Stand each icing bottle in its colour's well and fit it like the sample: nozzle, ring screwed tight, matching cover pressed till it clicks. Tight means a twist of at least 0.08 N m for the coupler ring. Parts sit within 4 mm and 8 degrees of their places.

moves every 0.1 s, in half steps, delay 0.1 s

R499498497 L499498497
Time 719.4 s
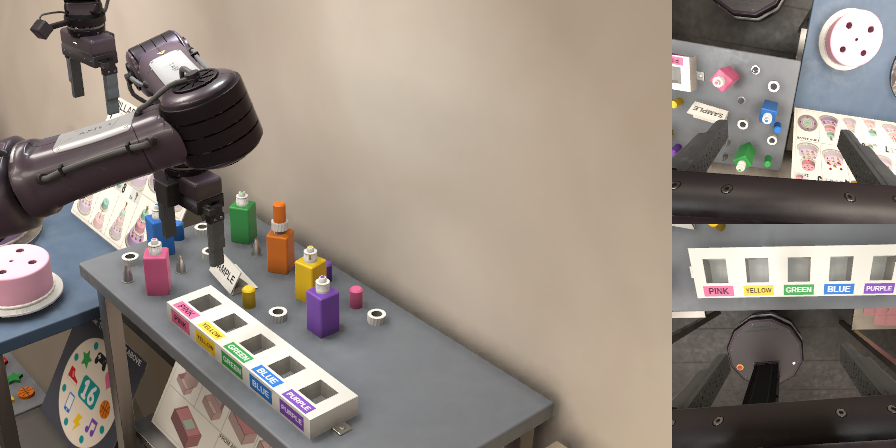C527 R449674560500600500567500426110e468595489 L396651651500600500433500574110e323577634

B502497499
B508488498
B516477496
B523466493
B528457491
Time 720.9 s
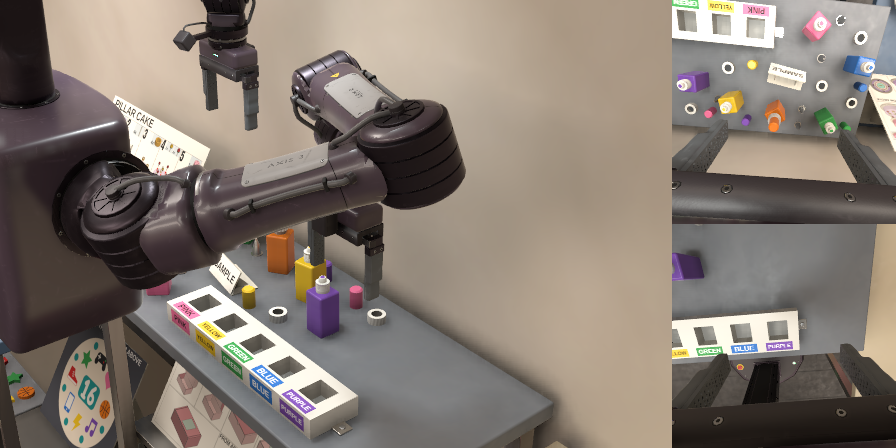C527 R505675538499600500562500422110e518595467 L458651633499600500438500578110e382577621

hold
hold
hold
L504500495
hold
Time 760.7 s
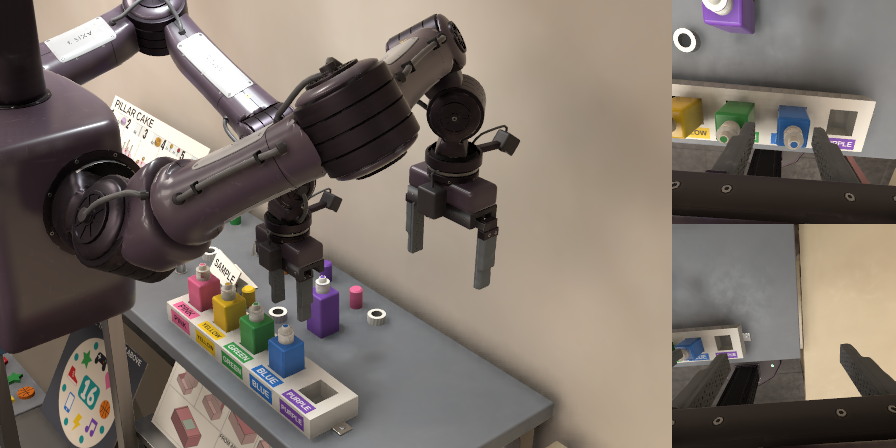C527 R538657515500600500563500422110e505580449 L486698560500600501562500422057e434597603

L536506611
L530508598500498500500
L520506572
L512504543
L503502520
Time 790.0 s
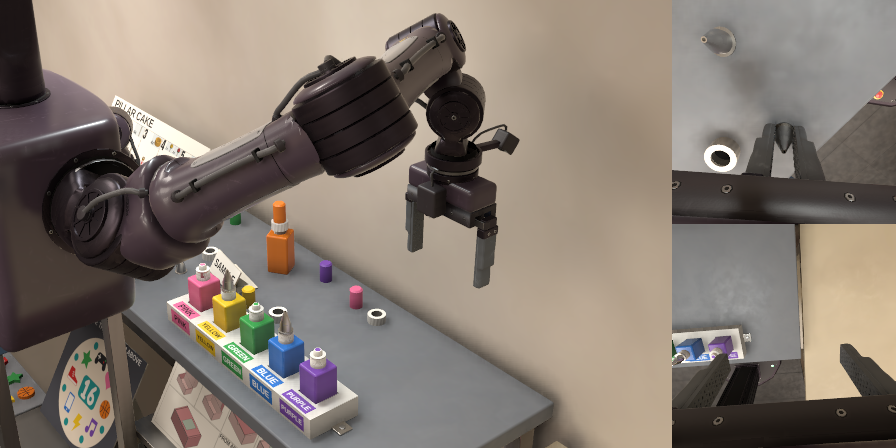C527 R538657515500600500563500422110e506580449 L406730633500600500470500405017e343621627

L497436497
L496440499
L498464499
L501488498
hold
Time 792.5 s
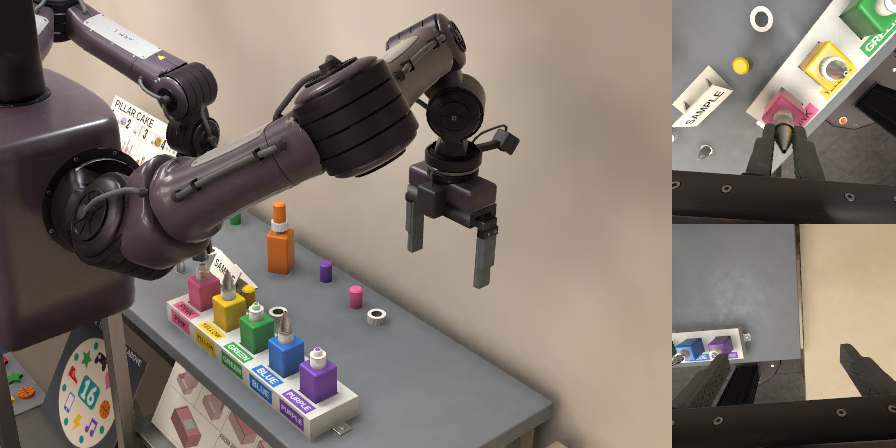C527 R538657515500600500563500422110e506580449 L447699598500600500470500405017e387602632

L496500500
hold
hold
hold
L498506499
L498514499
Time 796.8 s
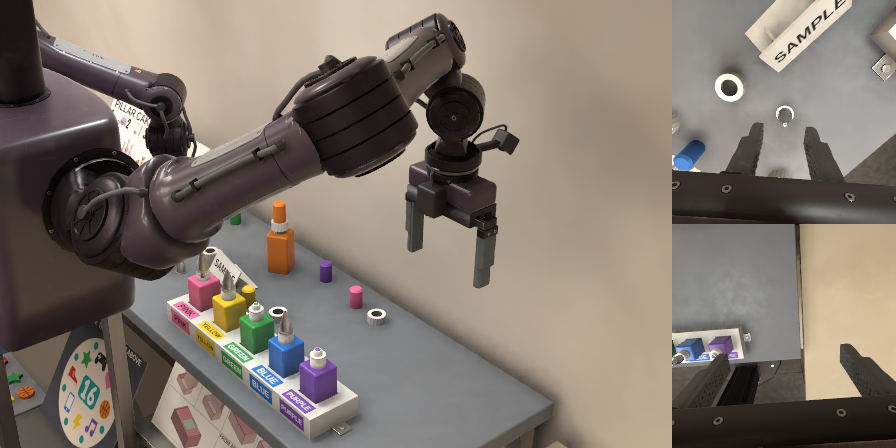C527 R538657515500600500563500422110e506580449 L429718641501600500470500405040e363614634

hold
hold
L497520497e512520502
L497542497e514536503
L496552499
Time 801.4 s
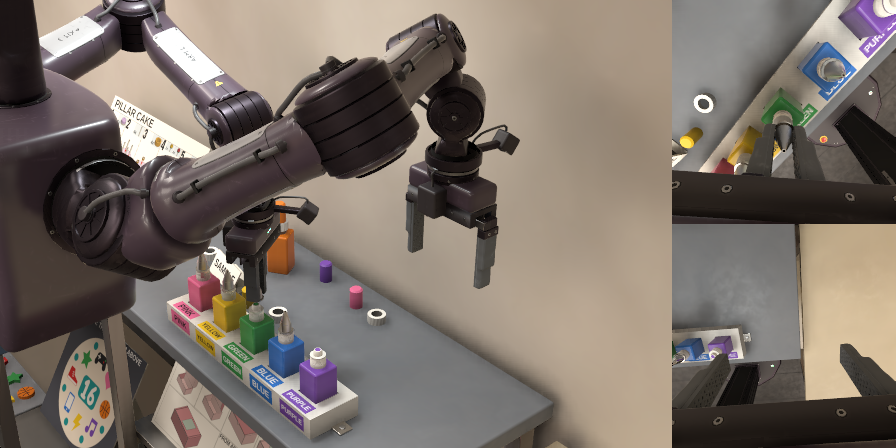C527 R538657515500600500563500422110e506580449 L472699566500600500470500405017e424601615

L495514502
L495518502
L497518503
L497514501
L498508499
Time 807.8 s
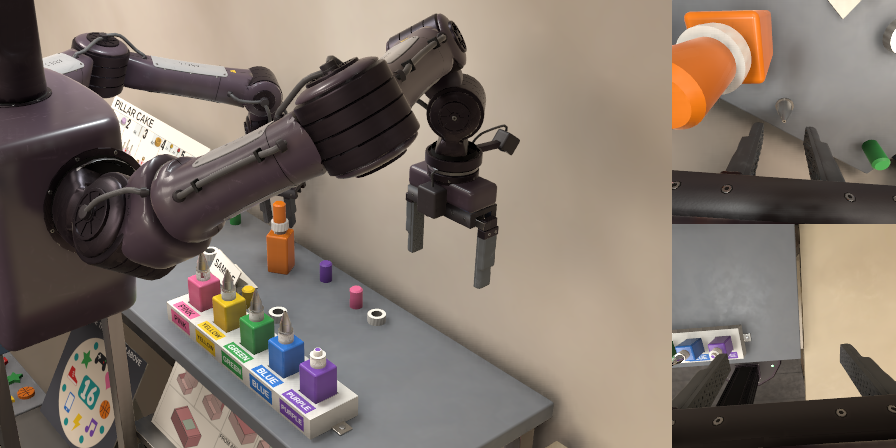C527 R538657515500600500563500422110e506580448 L476718665508598519408500540040e403626630

L496542499498500499500
L499552497
L499546497500500500473
L497530497
L496512499
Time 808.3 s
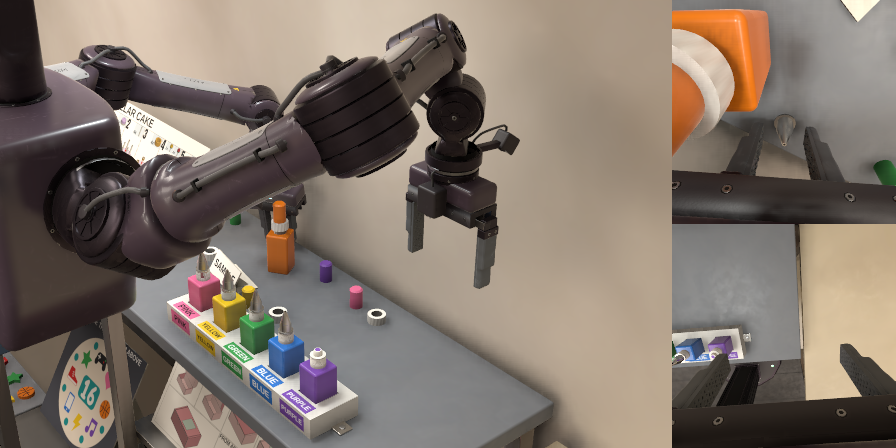C527 R538657515500600500563500422110e506580448 L476728665508598518408500540040e406631628

hold
hold
hold
hold
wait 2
L496470499
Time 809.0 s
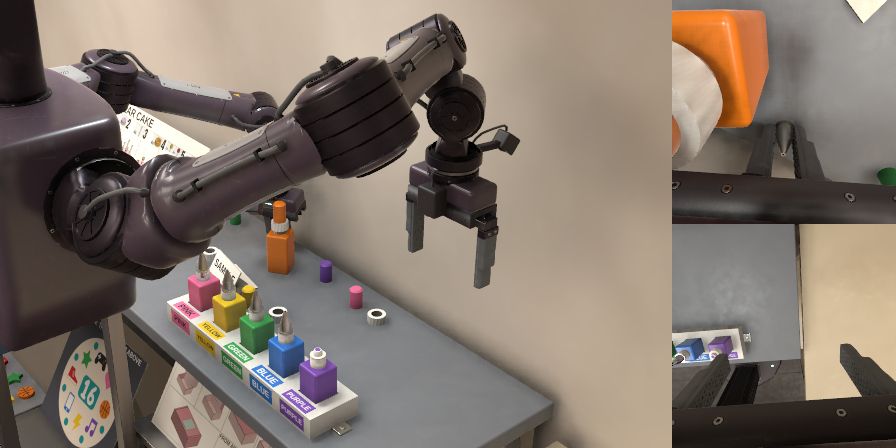C527 R538657515500600500563500422110e506580448 L476730665508598518408500540017e406632628

L496444499e500468506
L498434499
L496442499
L496464499
L498488499
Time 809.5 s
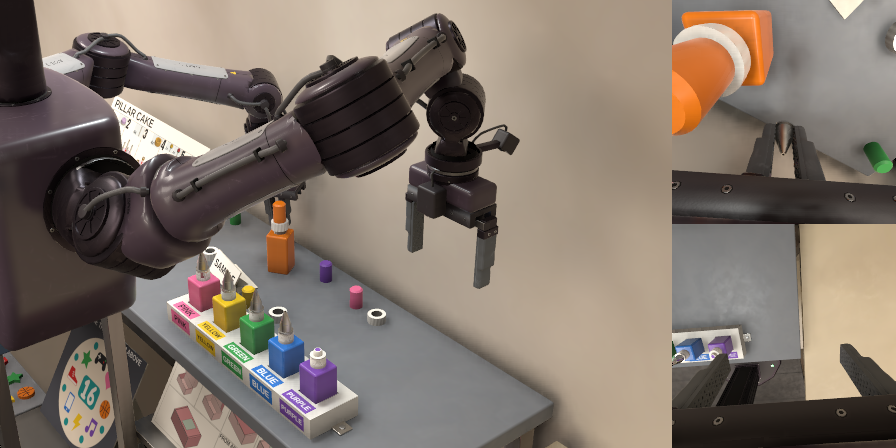C527 R538657515500600500563500422110e506579448 L475717665508598518408500540017e403625630

hold
hold
hold
hold
hold
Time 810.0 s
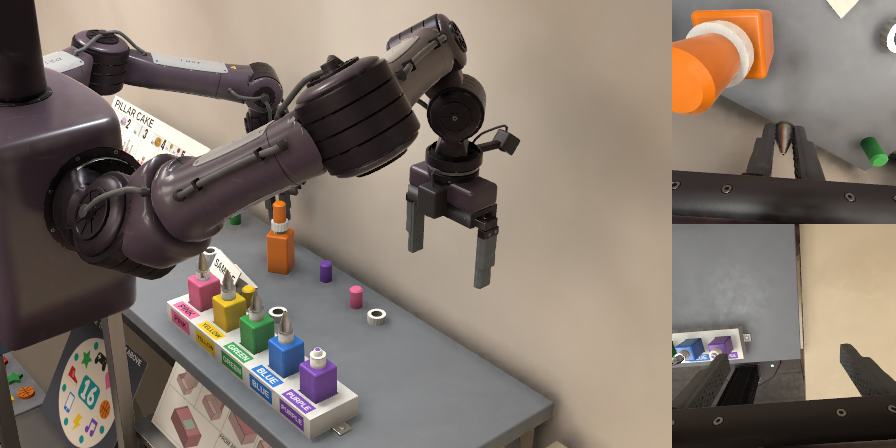C527 R538657515500600500563500422110e506579448 L476716665508598518408500540017e403624630

L495498496
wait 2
L498498499
hold
L498488499500502500500
L498470499500508500500
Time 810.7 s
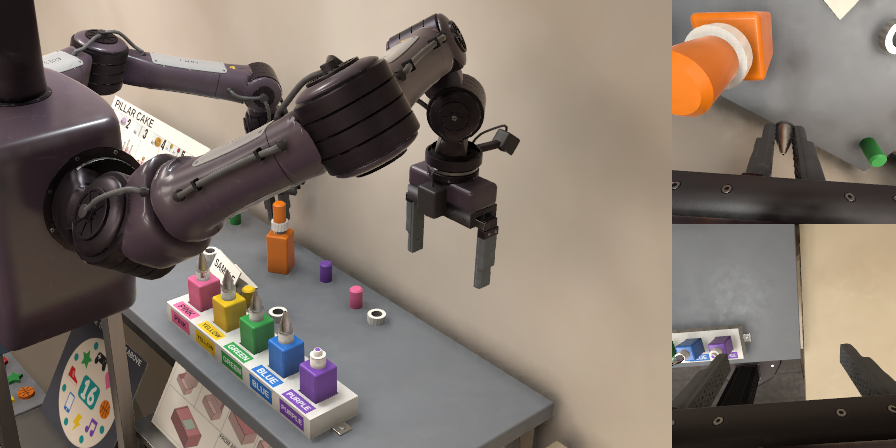C527 R538657515500600500563500422110e506579448 L475716665508598518408500540017e403624630

L499438497500516500500
L499400497500524500500
L501388479500530500500e484438503
L507400441500534500500e486424497
L512428404500534500500e495426492
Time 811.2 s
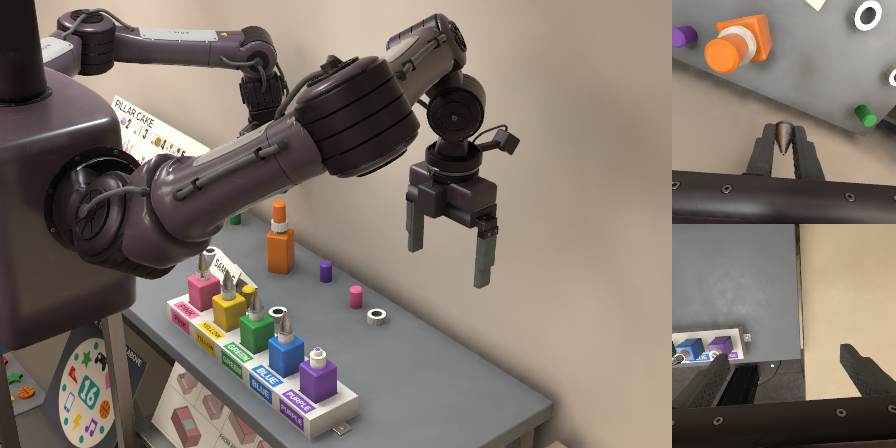C527 R538657515500600500563500422110e506579448 L476697664511598517417500556017e398614632

L517456378499534502500e504448489
L520476366499534502500e514474490
L520488365499534502500e521486491
L520492365498534499500e530490488
L518494364498534499500e538492484
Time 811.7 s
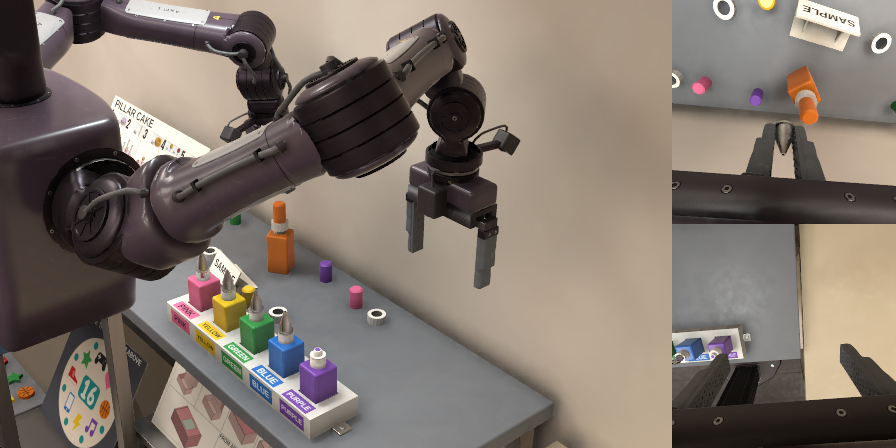C527 R538657515500600500563500422110e506579449 L481685631516598513440499580017e398601630

L518496364498534499500
L520500365500536500500
L520504366500536500500
L520506365498534499500e568496461
L518508366498534499500
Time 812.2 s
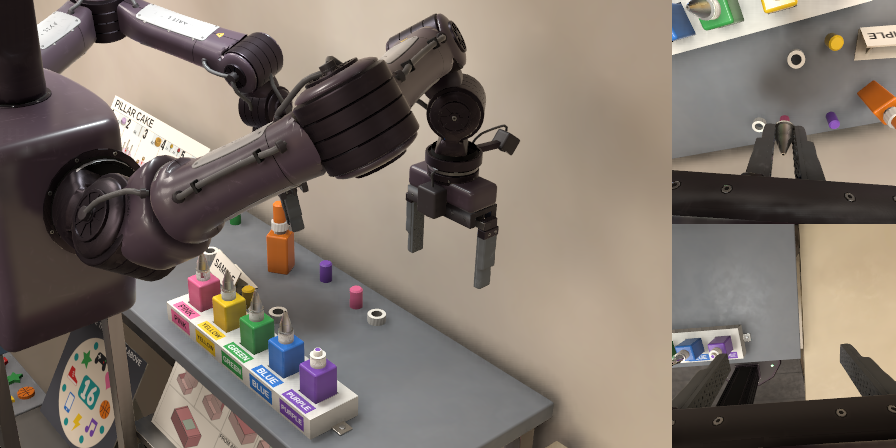C527 R538657515500600500563500422110e506580449 L487685594519598507469499595017e411600624

L518510366500534500500
L518514366500534500500
L519520368498534499500e572508433
L517526372498534499500
L517534380498534499500
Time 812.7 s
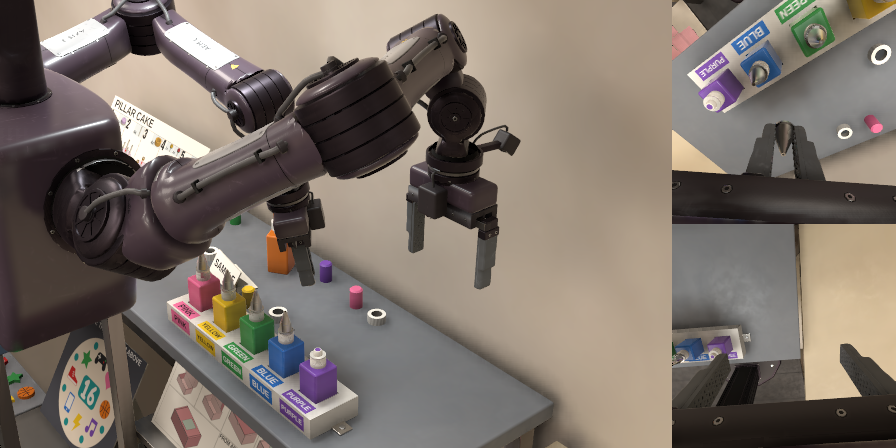C527 R539657515500600500563500422110e506580449 L493689557519598500501500600017e430601608

L511538406498528499500
L506536444501518498500
L500526477501510498500
L498510493
hold
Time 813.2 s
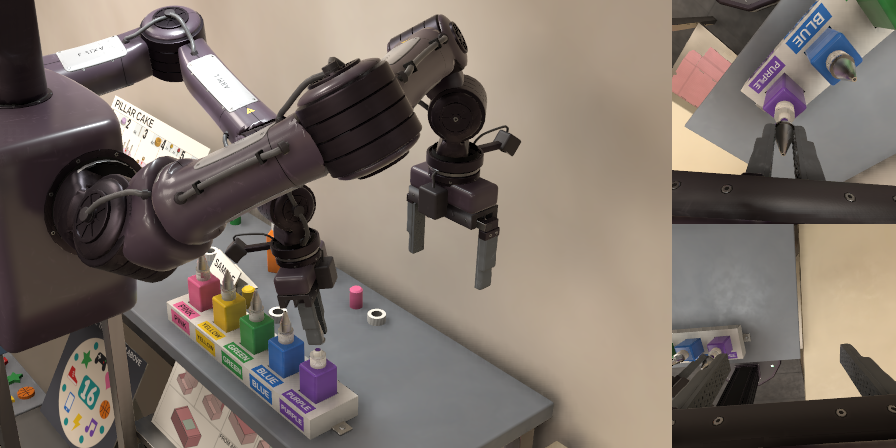C527 R539657515500600500563500422110e506579449 L496698535519598496524499597017e441606595

L496498500
hold
L497502501
L497510501
L496516500
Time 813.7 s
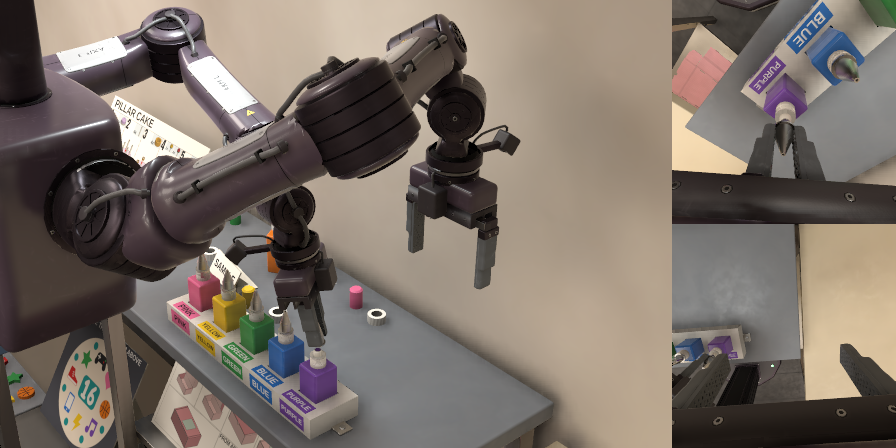C527 R538657515500600500563500422110e506579449 L496699535519598496524500597017e441607595

L496518500
L497516501e504506495
L497512501e501500498
L496506500
hold
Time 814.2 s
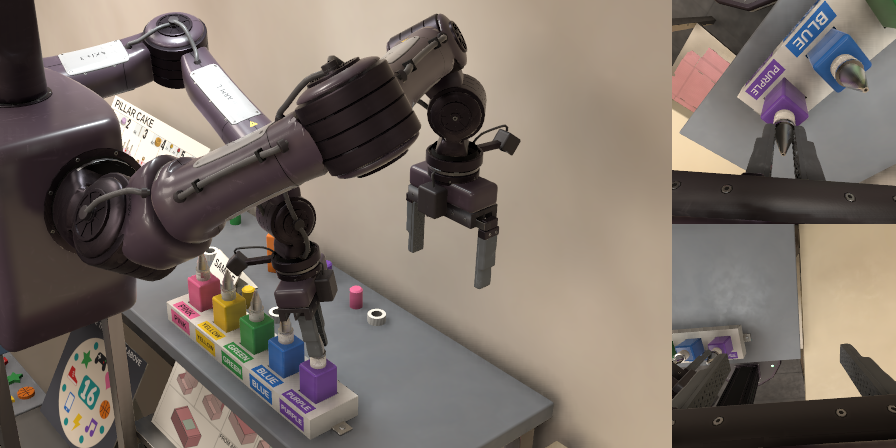C527 R538657515500600500563500422110e506579449 L496703535519598496524500597017e442608594

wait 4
L497498501
hold
hold
L497500501
hold
L497498501500500500517
hold
hold
hold
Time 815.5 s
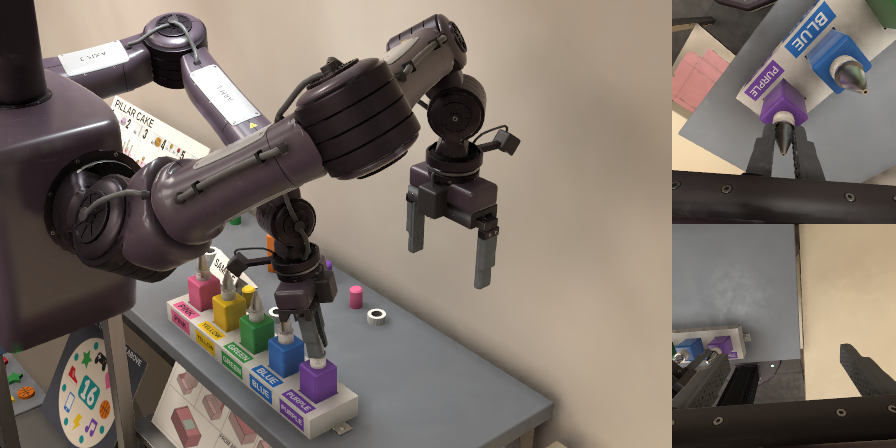C527 R538657515500600500563500422110e506580449 L496704536519598496524500597017e442608594

hold
hold
hold
hold
R496502505500484500460 L496480500
R493508512500466500460 L494458504
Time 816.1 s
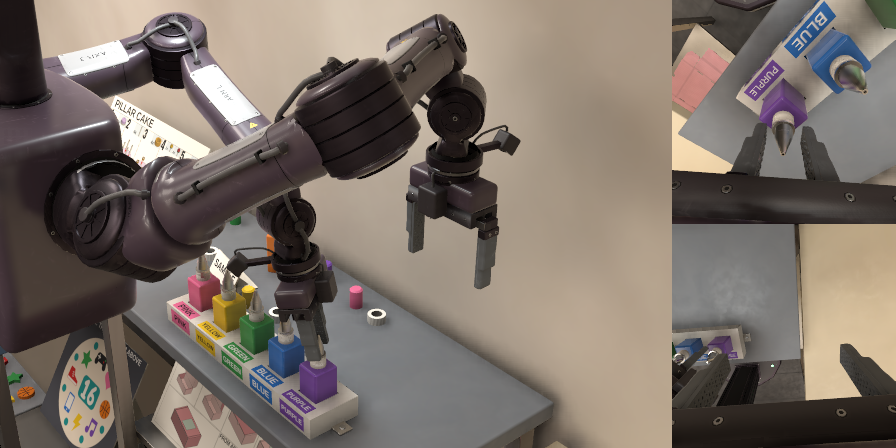C527 R538657515500600500563500422110e506580449 L496704536519598496524500597034e442608594

R490514522497438501460 L482436525499500502500
R488520532495412502500e504484546 L469426550
R487524540496400500460e501480554 L451442582500500504500
R487528540496396500465e501484554 L435466606
R487528540496394500500e501488554 L428480614500500504500
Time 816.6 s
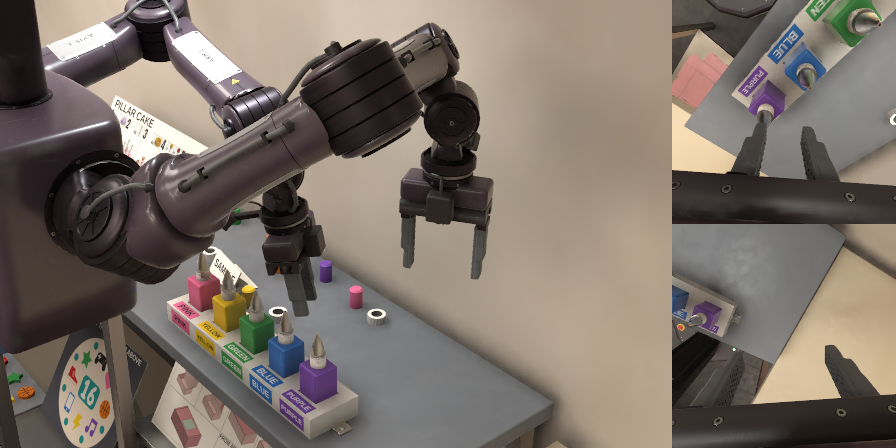C527 R537662522499600497597500476073e506577457 L490689546517598496524500597034e433600605

R487530540496392499500e510502548 L428486614502500507500
R487532540497394497500e517518540 L431490613502500507500
R487534540497394497500e516520542 L431494613502500507500
R488534545497392497500e515522540 L430496615502500505500
R486534548498392495500e519528535 L427498616502500505500e396490532
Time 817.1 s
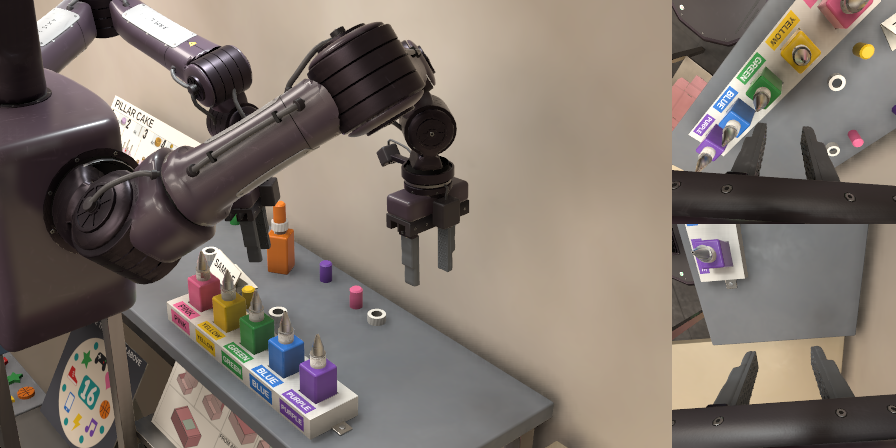C527 R534671533505600494571500571052e509578469 L471685578513599496524500597034e406598625

R486536550500394494500e519532530 L427500616502500507500e401484521
R485538552500394494500e519532530 L430498615502500505500e406496512
R484542556500392494500e521540529 L431500613502500505500e413510510
R485544558502392494500e522550527 L431502613502500505500e423516508
R485550565503394497500e515542533 L432502614502500507500e431518502
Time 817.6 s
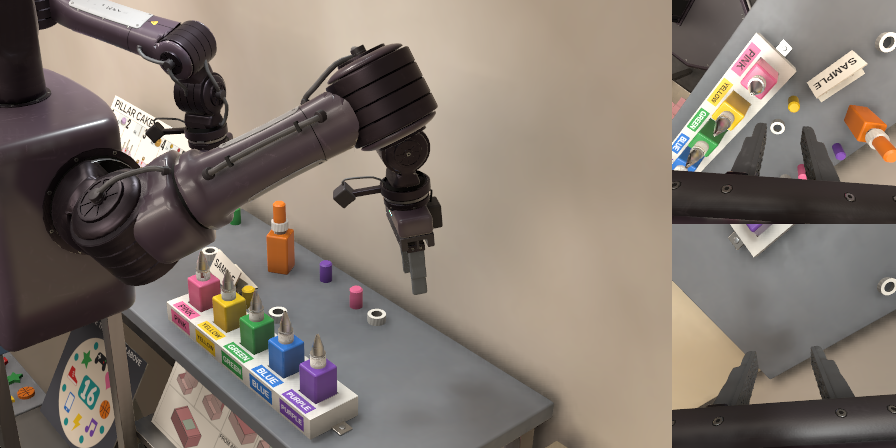C527 R531682548513599503476501597052e514586477 L452685610508600498524500597034e377597632

R483554568503394497500e507532545 L432502614502500507500e441518499
R482560578506392496500e505540555 L431502613502500505500e452516497
R478566588505394498500e500544570 L431504613504500506500e463514497
R475572595504404500500e491552588 L434504610504500506500e475510497
R476578600506418500500e484566596 L439504601502498505500e488506498
